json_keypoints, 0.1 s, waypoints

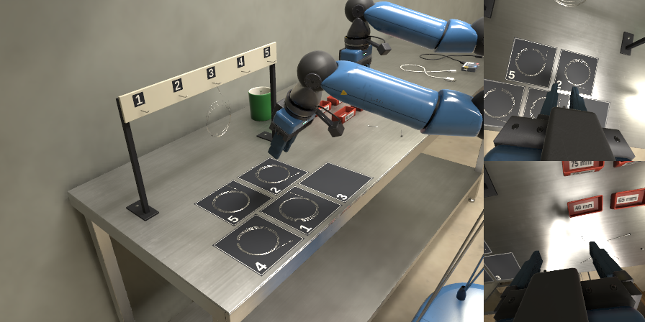R 529 -33 132, 0 0 -100, 0 -100 0, 94. L 506 352 117, 45 -4 -89, 1 -100 5, 26. Base. Camera 2 996 553, 61 -62 -49, -74 -67 -7
{"right": {"points": [529.4, -33.0, 252.2, 529.4, 24.0, 132.2, 529.4, -90.0, 132.2]}, "left": {"points": [451.8, 357.1, 224.0, 506.5, 329.6, 118.3, 506.2, 375.2, 116.2]}, "base": [0.0, 0.0, 0.000]}

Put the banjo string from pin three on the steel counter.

{"right": {"points": [529.5, -33.6, 251.9, 529.5, 23.3, 131.9, 529.5, -90.7, 131.9]}, "left": {"points": [453.5, 360.0, 234.1, 517.4, 331.9, 133.9, 517.2, 377.5, 131.3]}, "base": [-0.1, -0.3, 0.000]}
